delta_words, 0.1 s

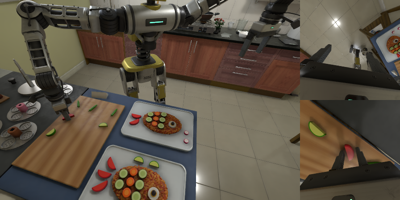R -389 530 434, 0 100 0, -53 0 85, 35. L 470 235 592, 0 100 0, -91 0 -43, 110. Base. Camera 1357, 3 68 73, 100 -5 0

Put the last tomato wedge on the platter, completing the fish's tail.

R right 0 tipaway 0 close 16 B500500500
